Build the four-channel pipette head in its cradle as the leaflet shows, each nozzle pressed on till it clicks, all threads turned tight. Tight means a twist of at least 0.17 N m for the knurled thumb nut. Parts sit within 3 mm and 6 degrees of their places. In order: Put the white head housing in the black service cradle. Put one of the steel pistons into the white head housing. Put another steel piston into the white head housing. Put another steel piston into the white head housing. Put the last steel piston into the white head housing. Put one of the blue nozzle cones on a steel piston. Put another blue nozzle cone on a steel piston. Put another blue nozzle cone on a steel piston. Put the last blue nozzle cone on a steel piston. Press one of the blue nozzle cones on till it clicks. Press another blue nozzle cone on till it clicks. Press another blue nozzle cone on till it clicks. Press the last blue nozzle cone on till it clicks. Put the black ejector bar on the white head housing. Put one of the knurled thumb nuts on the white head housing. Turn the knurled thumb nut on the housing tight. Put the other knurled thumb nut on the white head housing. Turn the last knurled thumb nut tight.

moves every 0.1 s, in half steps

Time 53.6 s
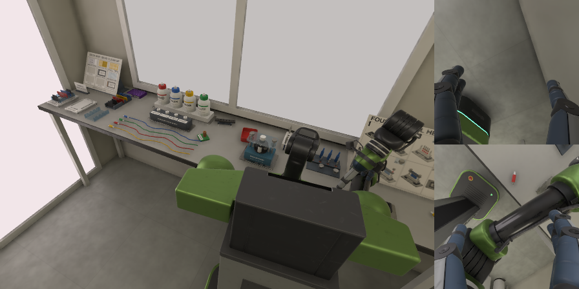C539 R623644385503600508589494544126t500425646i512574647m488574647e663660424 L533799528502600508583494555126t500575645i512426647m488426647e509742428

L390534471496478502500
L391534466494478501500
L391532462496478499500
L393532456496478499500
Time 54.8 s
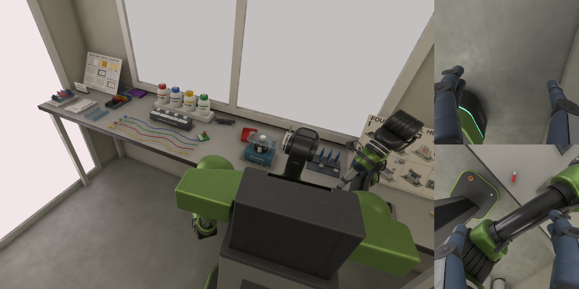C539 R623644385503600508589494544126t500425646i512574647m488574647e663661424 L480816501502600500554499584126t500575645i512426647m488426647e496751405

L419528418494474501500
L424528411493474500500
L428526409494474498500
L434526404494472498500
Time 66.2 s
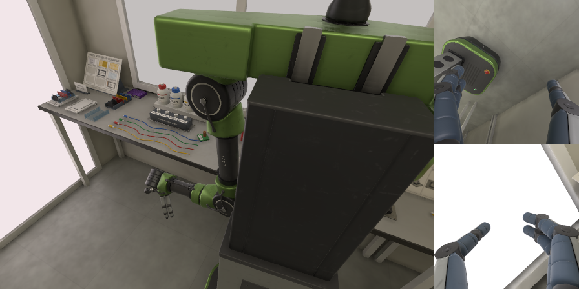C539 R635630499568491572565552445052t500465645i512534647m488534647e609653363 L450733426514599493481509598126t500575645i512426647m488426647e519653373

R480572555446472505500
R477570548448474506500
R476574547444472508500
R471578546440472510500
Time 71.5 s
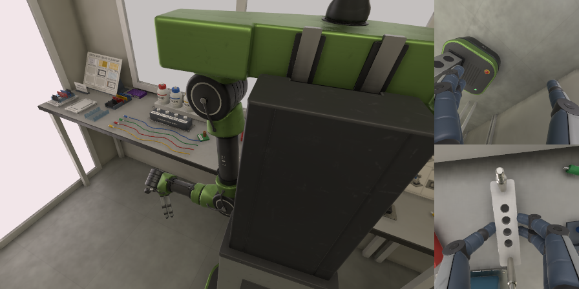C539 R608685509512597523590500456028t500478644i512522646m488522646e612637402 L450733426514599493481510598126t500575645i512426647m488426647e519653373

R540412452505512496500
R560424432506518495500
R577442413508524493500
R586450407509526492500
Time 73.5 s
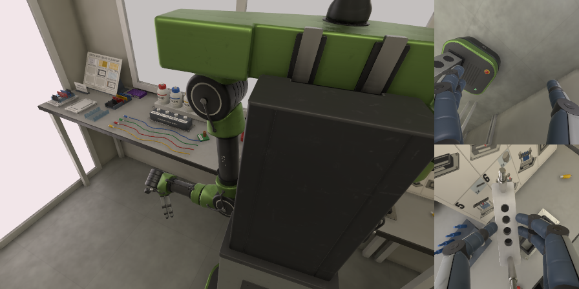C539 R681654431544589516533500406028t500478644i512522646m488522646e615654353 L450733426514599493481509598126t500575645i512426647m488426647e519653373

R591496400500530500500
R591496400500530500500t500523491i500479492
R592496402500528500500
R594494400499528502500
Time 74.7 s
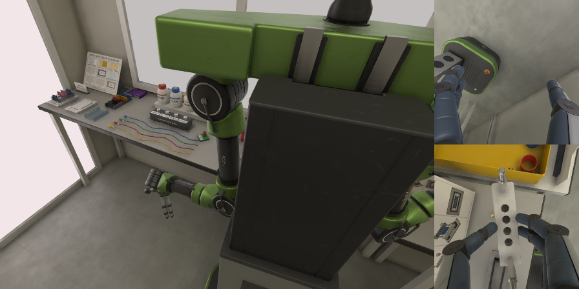C539 R730652378540592494481502402028t500478644i512522646m488522646e635651352 L450733426514599493481509598126t500575645i512426647m488426647e519653373

R592482399501530508500
R591482400501530508500
R591482400503528510500
R590480402503528510500
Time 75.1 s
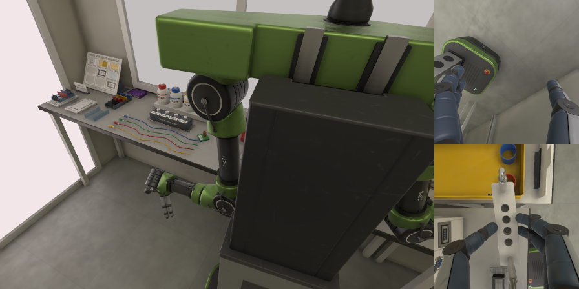C539 R744650363533594489466501406028t500478644i512522646m488522646e650645348 L451733426514599493481509598126t500575645i512426647m488426647e519653373

R588480404504528511500
R583480407503528510500
R570482422502522507500
R551486441501516506500
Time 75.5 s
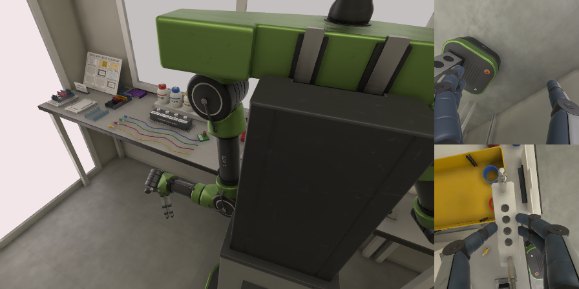C539 R762647345524596486449500414028t500478644i512522646m488522646e665636342 L451733425514599493481509598126t500575645i512426647m488426647e519653373

R528490466500510503500
hold
R500494497
R497494500
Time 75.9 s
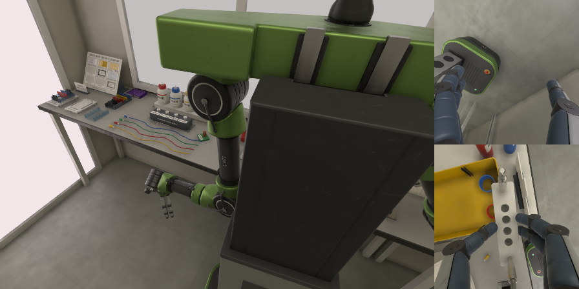C539 R765646340521597486445500416028t500478644i512522646m488522646e668633341 L451733426514599493481509598126t500575645i512426647m488426647e519653373

hold
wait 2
R496496499
R494496501
hold
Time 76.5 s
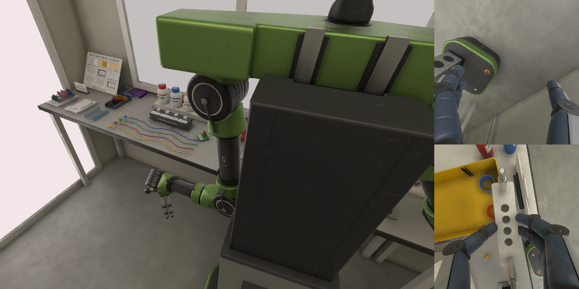C539 R765646340522597486445500416028t500478644i512522646m488522646e668633341 L451733426514599493481509598126t500575645i512426647m488426647e519653373

hold
hold
hold
B501505501
B502514503
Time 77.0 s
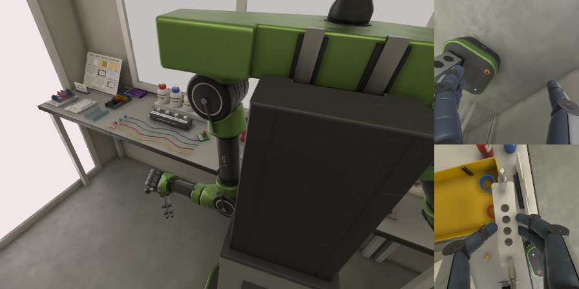C539 R765646341522597486446500416028t500478644i512522646m488522646e668634341 L450732426514599493481509598126t500575645i512426647m488426647e518653373

B504526505
B505536507
R488488503 B507545508
B508552510
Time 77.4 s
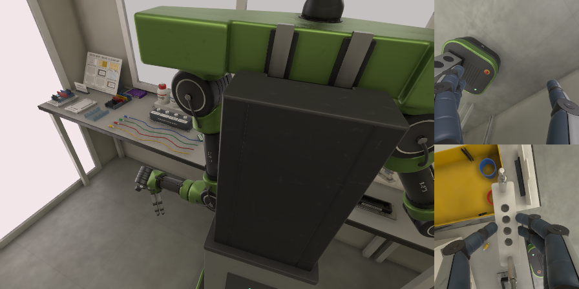C539 R752646351522597486447500415028t500478644i512522646m488522646e655634350 L436733430514599494479509597126t500575645i512426647m488426647e505653379

B509559511
B509564512
B510568513
B510570513
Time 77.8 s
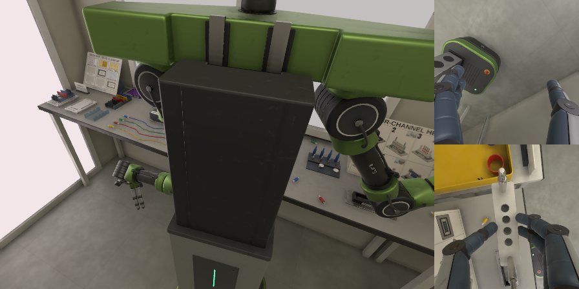C539 R728646369522597487450500413028t500478644i512522646m488522646e631634365 L410733438514599494476509597126t500575645i512426647m488426647e480653389

B510570513
B510569513
B510566513
Rt500522492i500478491m500478491 B509561512
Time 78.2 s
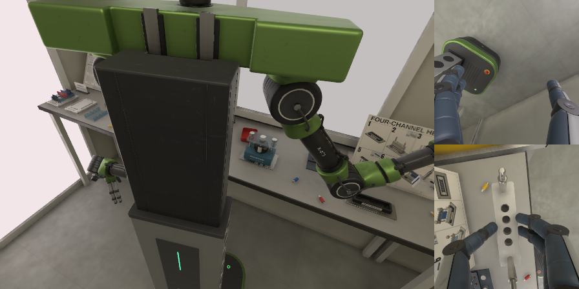C539 R701646389523597487453500412028t500478644i512522646m488522646e604633381 L380733445515599495472509596126t500575645i512426647m488426647e453653399

B508554510
B507547509
B506539507
L501498498 B505529506
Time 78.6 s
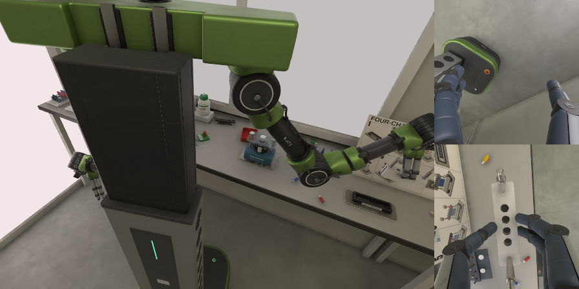C539 R681646402523596488456500410028t500477644i512522646m488522646e585633391 L358733450515599495469510595126t500575645i512426647m488426647e433653405

B503518504
B501508502
hold
hold
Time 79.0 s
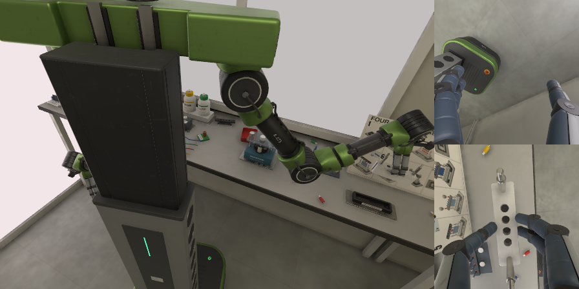C539 R676646406524596488456500410028t500477644i512522646m488522646e580634394 L353733451515599495469510595126t500575645i512426647m488426647e428653407

hold
hold
hold
hold
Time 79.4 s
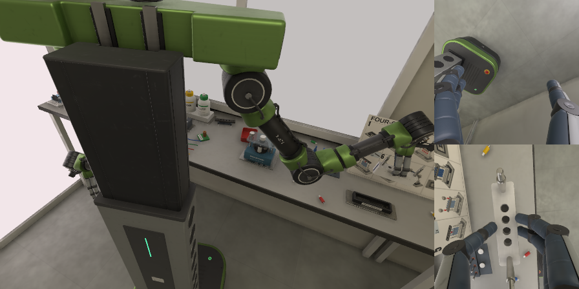C539 R677646405523597488456500410028t500477644i512522646m488522646e580634394 L354733450515599495469509595126t500575645i512426647m488426647e428653407

hold
hold
hold
hold
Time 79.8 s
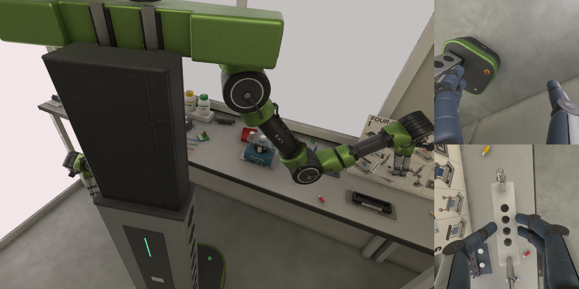C539 R677646405523597488456500410028t500477644i512522646m488522646e580633394 L354733450515599495469509595126t500575645i512426647m488426647e428653407

hold
R496522499
R496552499
R496590499
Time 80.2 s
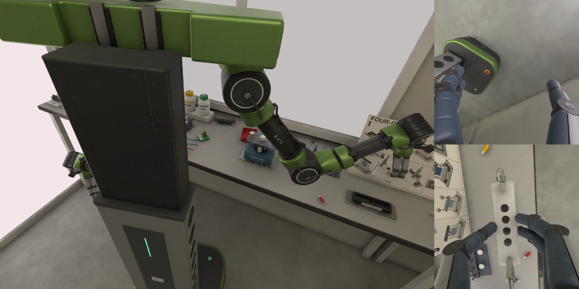C539 R676650405523597488456500410028t500477644i512522646m488522646e579635394 L354733450515599495469509595126t500575645i512426647m488426647e428653407

R498610499
R498622499
R496620499
R496600499
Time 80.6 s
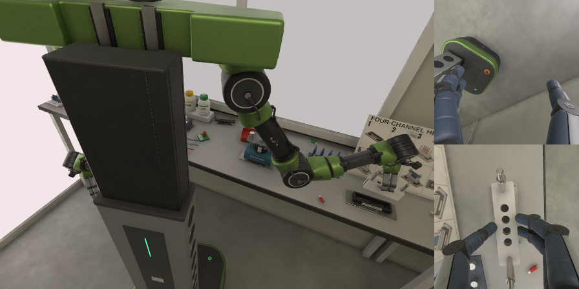C539 R677670405523597488456499410028t500477644i512521646m488522646e573639393 L354733450515599495469509595126t500575645i512426647m488426647e428653407

R496574499
R496542499
hold
hold
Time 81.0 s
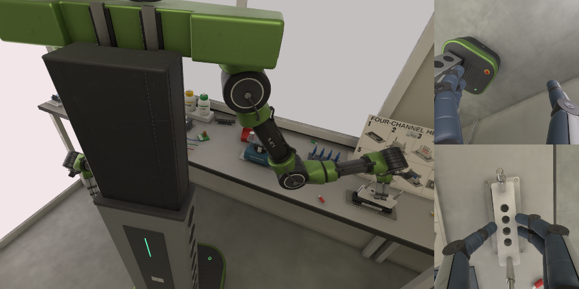C539 R676681405523597488456500410028t500477644i512521646m488522646e570641393 L354733450515599495469509595126t500575645i512426647m488426647e428653407

hold
hold
hold
R497494500498500496500
R496490505493498492500
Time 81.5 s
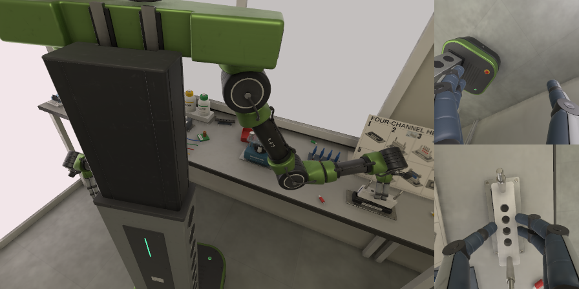C539 R676681406524596488456499410028t500477644i512521646m488522646e570641393 L354733450515599495469509595126t500575645i512426647m488426647e428653407

R494490508490498490500
R494490508490500490500
R495492504
hold
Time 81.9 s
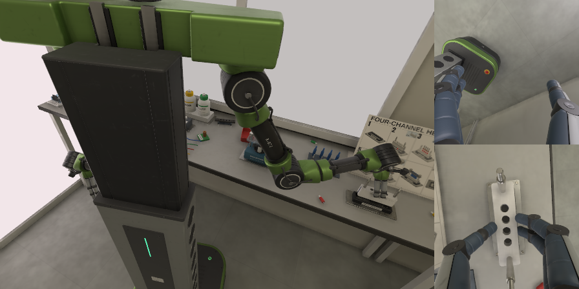C539 R676680407529594483456497410028t500477644i512521646m488522646e567642395 L354733451515599495469509595126t500575645i512426647m488426647e428653407

hold
hold
R500498497502500507500
R500502497504500511500
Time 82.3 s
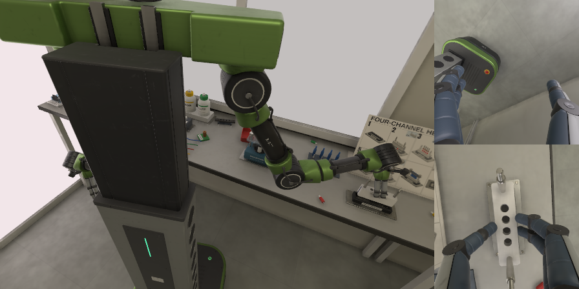C539 R676680407527595483457497410028t500477644i512521646m488522646e568642395 L354733450515599495469509595126t500575645i512426647m488426647e428653407

R500506497504500511500
R498512499
R498514499
R498512499
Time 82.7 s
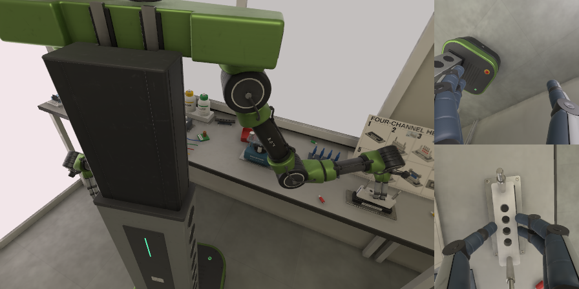C539 R676683407523596485457496410028t500477644i512521646m488522646e570641395 L354733450515599495469509595126t500575645i512426647m488426647e428653407

R500508497
R501506496
R500508497498500496500
R496510499498500493500
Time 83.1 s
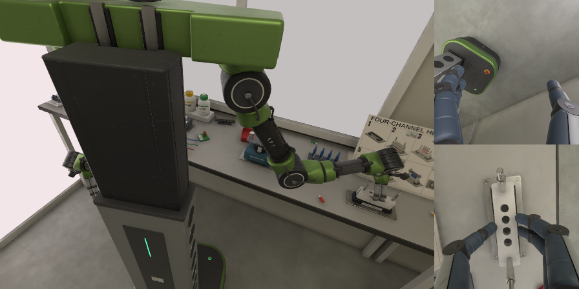C539 R677685406524596484457496410028t500477644i512521646m488522646e570641394 L354733450515599495469509595126t500575645i512426647m488426647e428653407

R492518501496500489500
R492522501496500489500
R492518501
hold
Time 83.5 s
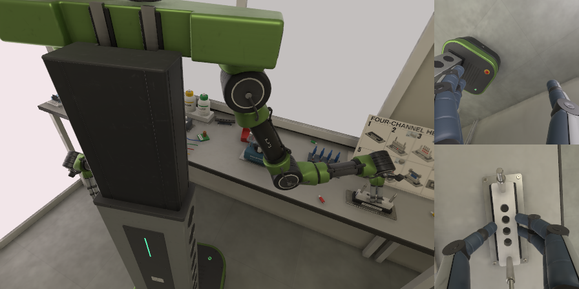C539 R676688407529594482456496410028t500477645i512521646m488522646e566643395 L354733450515599495469509595126t500575645i512426647m488426647e428653407

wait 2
R498498499t500518494i500484494m500484494
Rt500506499i500495499m500495499
Rt500499500i500501500m500501500
Rt500498500i500502500m500502500
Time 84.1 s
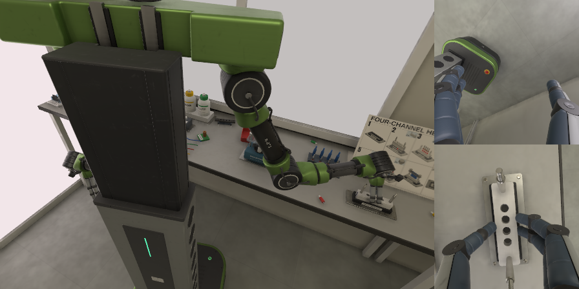C539 R676689407529594482456496410030t500475645i512523646m488523646e566643395 L354733450515599495469509595126t500575645i512426647m488426647e428653407

Rt500497500i500503500m500503500
Rt500496500i500504500m500504500
Rt500495500i500505500m500505500
Rt500497500
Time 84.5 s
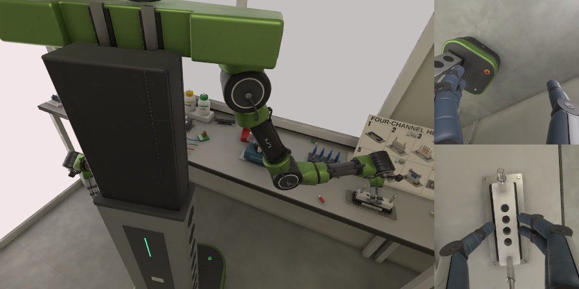C539 R676689407529594482456496410039t500471645i512527646m488527646e566643395 L354733450515599495469509595126t500575645i512426647m488426647e428653407

Rt500498500i500503500m500503500
hold
R497494498 L496502499
R497476498 L482510504500500497500
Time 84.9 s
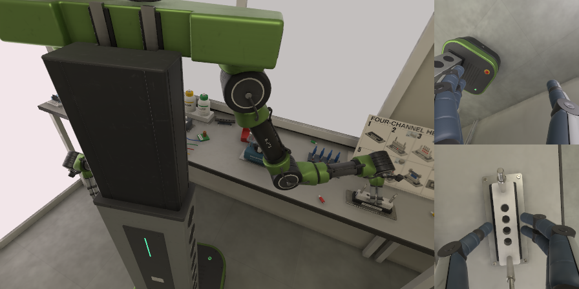C539 R676688407529594482456496410043t500469645i512530646m488530646e566643395 L353733450515599495469509595126t500575645i512426647m488426647e428653407

R497450500500498500500 L463522513499500494500
R497424508500496497500 L439534522497500490500
R491408518498490496500 L424540529496500489500
R485414541493480492500 L425534527496500489500
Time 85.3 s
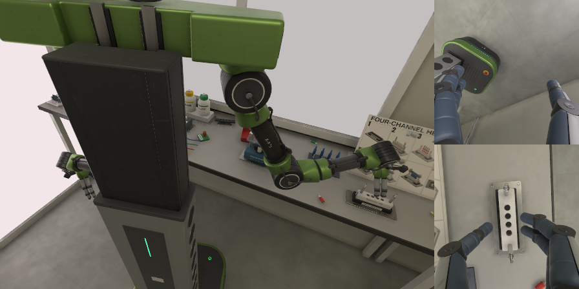C539 R675676409531593482460496409043t500469645i512530646m488530646e567643395 L344739454520598493469513594126t500575645i512426647m488426647e416655411

R480426560490470490500 L439524522496500492500
R477444575488464489500 L463512513
R478458581488460489500
R477472585490458490500
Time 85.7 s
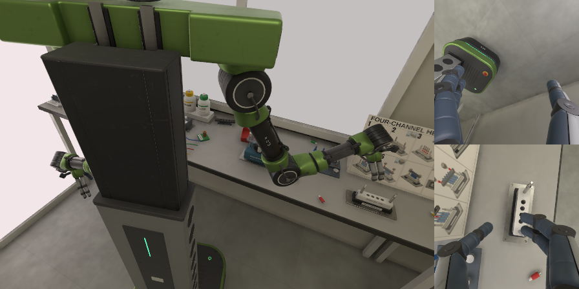C539 R672666422541590484480491402043t500469645i512530646m488530646e565643399 L337741457523597492470515594126t500575645i512426647m488426647e405654416

R476480587490456493500 L498500499
R475488588491456498500
R475494588492456501500
R476506587493458510500
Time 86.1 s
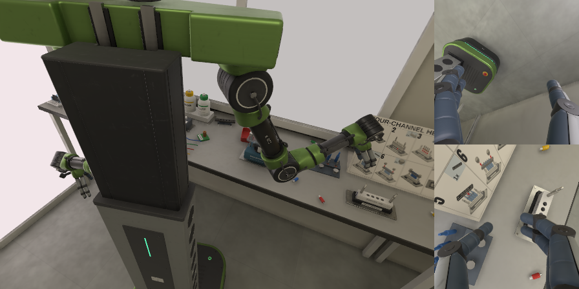C539 R668664438546588490506486401043t500469645i512530646m488530646e565643404 L337741457523597492470515594126t500575645i512426647m488426647e405654416

R478518583495458514500
R481526580494460518500
R481532576496462522500
R481536573494464525500
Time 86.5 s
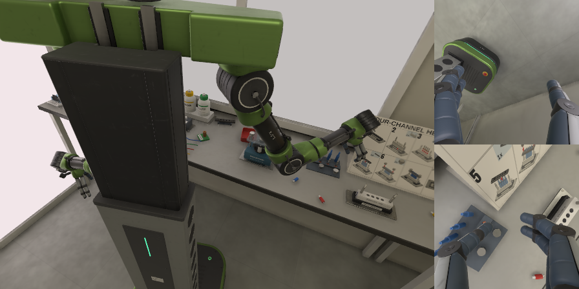C539 R664670452537593497531485406043t500469645i512530646m488530646e570639409 L337741457523597492470515594126t500575645i512426647m488426647e405654416

R483538567495466526500
R484534558497470525500
R488528543497476520500
R491516526
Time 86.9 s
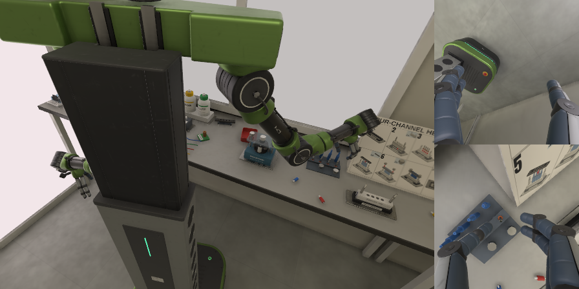C539 R662676462524597500549488414043t500469645i512530646m488530646e577632415 L337741457523597492470515594126t500575645i512426647m488426647e405654416

hold
hold
hold
hold
hold
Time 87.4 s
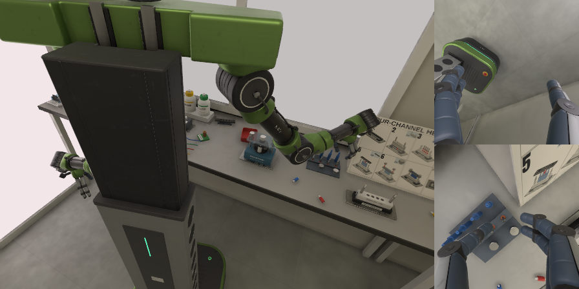C539 R661676463523597500550488414043t500469645i512530646m488530646e578631415 L337741457523597492470515594126t500575645i512426647m488426647e405654416

hold
R501500498
hold
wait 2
R497496498
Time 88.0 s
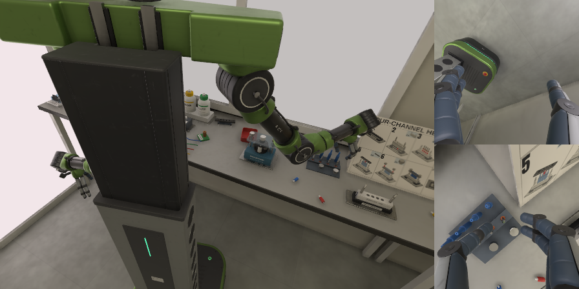C539 R662677463523597500550488414043t500469645i512530646m488530646e578631415 L337741457523597492470515594126t500575645i512426647m488426647e405654416

R497488498e500490500 L498492499e500490500
R497472498e500474500 L498476499e500474500
R498452499e503456500 L497456498e500458500
R500438497e503448500 L500440497e503450500
